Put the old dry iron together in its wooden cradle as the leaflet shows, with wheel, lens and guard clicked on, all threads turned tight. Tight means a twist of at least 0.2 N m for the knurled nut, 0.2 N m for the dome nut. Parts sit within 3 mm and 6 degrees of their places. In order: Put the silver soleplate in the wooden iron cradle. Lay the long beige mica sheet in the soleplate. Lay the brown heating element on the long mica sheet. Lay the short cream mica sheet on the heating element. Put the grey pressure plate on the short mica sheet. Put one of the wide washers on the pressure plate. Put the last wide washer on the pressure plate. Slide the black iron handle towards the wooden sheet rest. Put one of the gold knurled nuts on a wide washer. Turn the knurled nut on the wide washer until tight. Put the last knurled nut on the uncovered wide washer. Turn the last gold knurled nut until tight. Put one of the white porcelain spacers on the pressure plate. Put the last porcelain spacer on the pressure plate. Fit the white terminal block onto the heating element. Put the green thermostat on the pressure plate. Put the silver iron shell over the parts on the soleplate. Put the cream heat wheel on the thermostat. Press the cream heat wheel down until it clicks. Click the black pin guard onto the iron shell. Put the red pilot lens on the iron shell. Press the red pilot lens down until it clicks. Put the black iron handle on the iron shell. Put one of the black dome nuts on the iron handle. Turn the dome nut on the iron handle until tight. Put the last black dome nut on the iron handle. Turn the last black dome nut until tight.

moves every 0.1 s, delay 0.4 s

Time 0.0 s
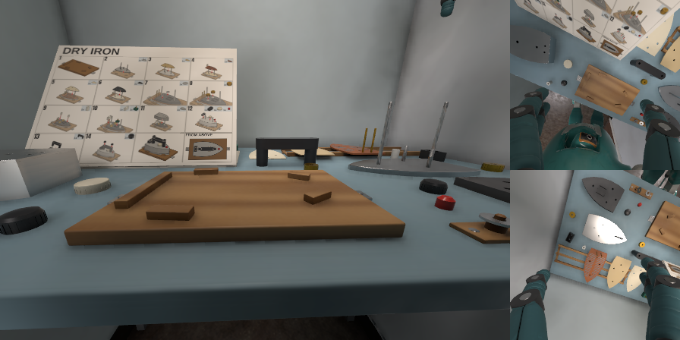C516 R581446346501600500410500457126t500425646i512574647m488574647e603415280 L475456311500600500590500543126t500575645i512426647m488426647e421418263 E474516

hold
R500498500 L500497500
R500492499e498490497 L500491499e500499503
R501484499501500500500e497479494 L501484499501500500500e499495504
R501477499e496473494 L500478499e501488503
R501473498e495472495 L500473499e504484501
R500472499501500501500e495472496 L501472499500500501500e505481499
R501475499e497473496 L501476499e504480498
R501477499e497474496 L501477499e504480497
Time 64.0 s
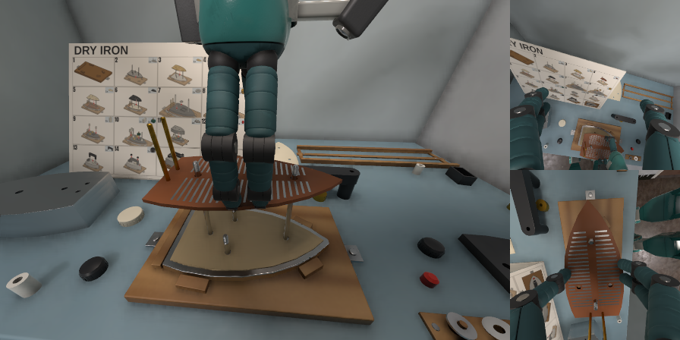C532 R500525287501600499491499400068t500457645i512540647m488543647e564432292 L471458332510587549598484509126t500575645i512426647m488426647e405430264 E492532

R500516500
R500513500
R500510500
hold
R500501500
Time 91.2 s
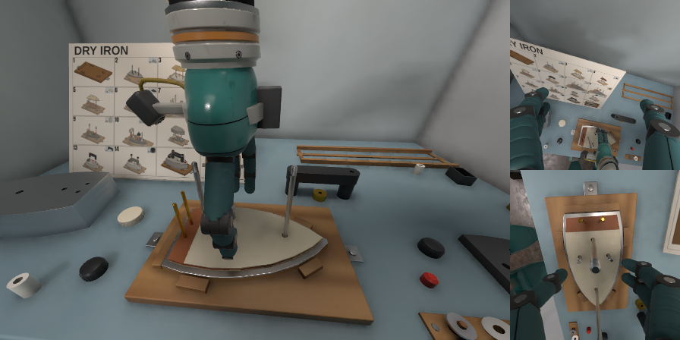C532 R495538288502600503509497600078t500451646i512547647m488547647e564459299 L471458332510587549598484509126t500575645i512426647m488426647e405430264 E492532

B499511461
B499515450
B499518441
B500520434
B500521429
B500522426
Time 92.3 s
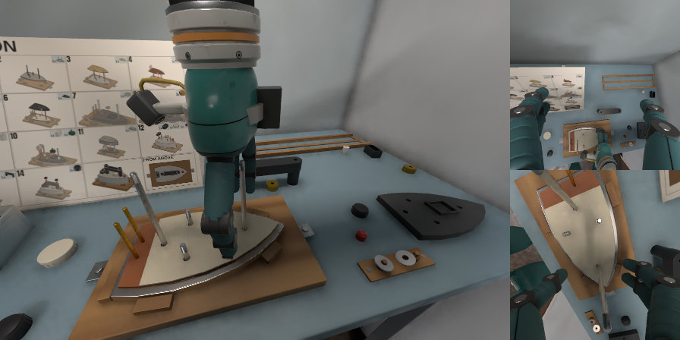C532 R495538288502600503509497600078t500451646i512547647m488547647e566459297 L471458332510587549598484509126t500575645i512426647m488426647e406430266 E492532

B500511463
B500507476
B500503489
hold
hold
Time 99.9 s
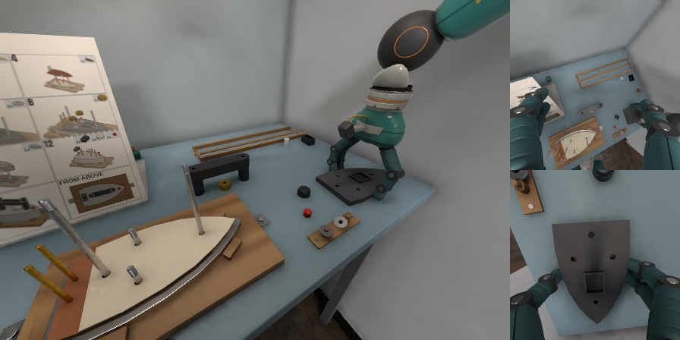C532 R555554326500600501460499592086t500446645i512550647m488547647e599448288 L471458332510587549598484509126t500575645i512426647m488426647e405430264 E492532

hold
R500496500
R501490500
R500477500
R498463501
R495448499
R491443497e504473487
R477451493500499500500e494475493
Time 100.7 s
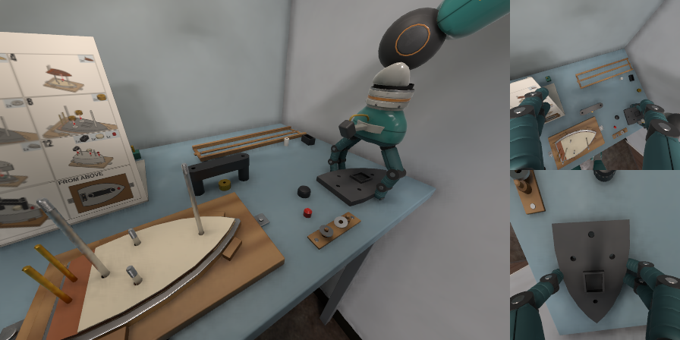C532 R556552326500600501460499592084t500447645i512550647m488547647e600446286 L471458332510587549598484509126t500575645i512426647m488426647e405430264 E492532

R462465488e482483503
R450475485500498500500e472485509
R445484483500498500500e465488512
R443488481499498500500e461491513
R443487482500498501500e458491511
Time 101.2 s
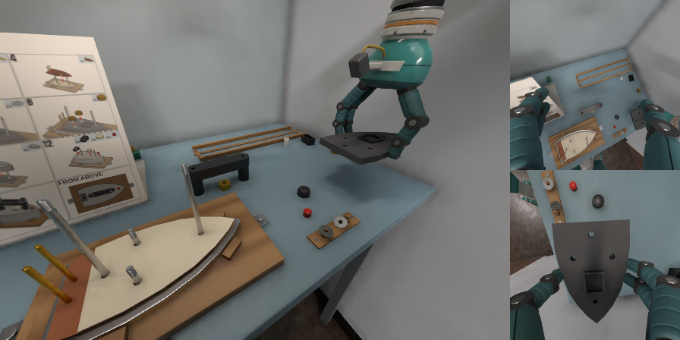C532 R549527324500600502459498591084t500447645i512550647m488547647e599434282 L471458331510587549598484509126t500575645i512426647m488426647e405430264 E492532

R444489482500498500500e455493510
R444487482500497500500e456492506
R444487481e454494504
R444487482500498501500e453496502
R444487482500498500500e452499500
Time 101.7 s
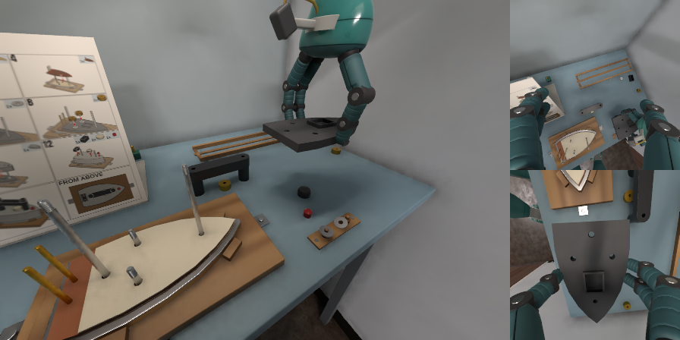C532 R518520314500600501456499590084t500447645i512550647m488547647e578429288 L471458332510587549598484509126t500575645i512426647m488426647e405430264 E492532

R443487482500498500500e451499496
R444487482500498501500e452500493
R447490483500498501500e454504492
R456495486e460507493
R467502489501499500500e469508494
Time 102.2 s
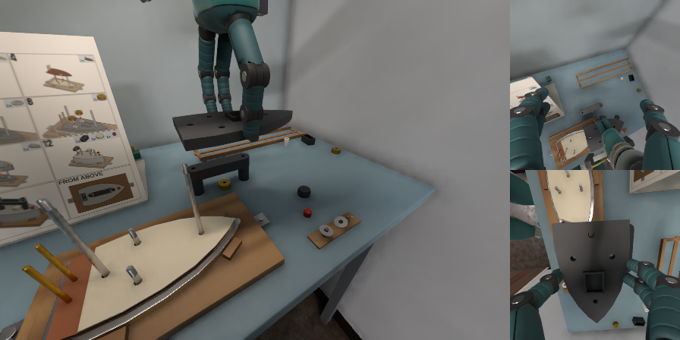C532 R487514305501600501452499588084t500447645i512550647m488547647e551427289 L471458331509587549598484509126t500575645i512426647m488426647e405430264 E492532

R482508494e482507497
R494509498e493505500
R501505501500500501500e500502501
R502500500
hold
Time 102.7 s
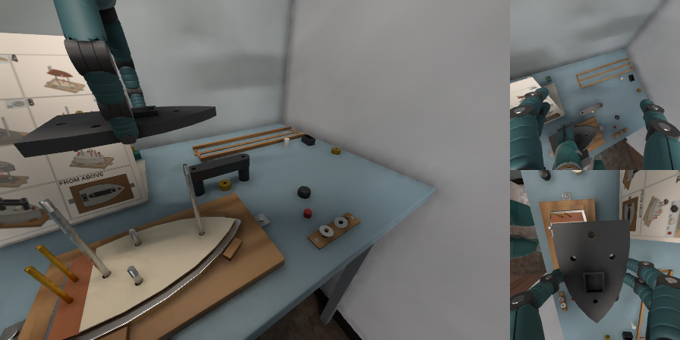C532 R463513297501600502450499587084t500447645i512550647m488547647e532431286 L471458332510587549598484509126t500575645i512426647m488426647e405430264 E492532

hold
R503498496
R507498490
R512498480499500499500
R516498473
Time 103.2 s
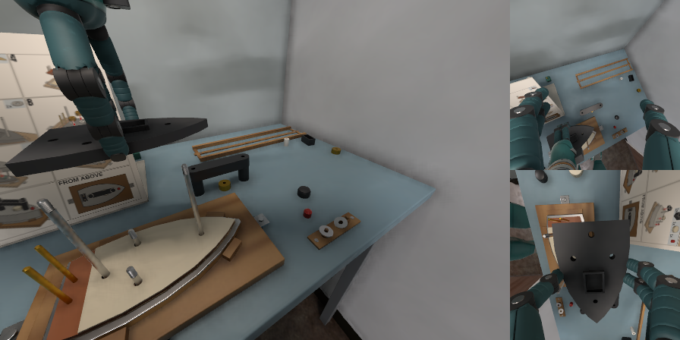C532 R463516297500600502450499586084t500447645i512550647m488547647e532432286 L471458331510587549598484509126t500575645i512426647m488426647e405430264 E492532

R517498471
R515499475500500499500e506487495
R509501484e500493496
R503502492499500499500e499499499
R500500497e499500500
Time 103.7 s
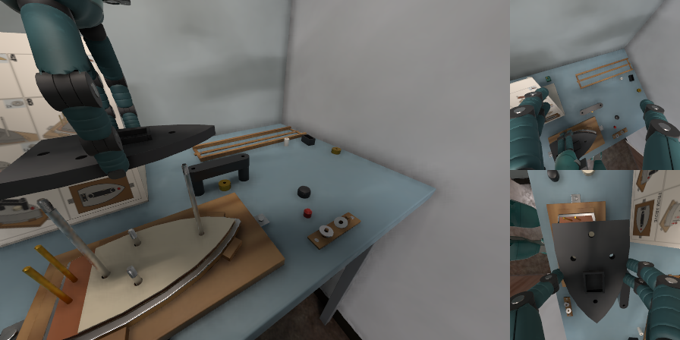C532 R468517288501600501450499587084t500447645i512550647m488547647e536427285 L471458332510587549598484509126t500575645i512426647m488426647e405430264 E492532

Re499500500
hold
hold
hold
hold
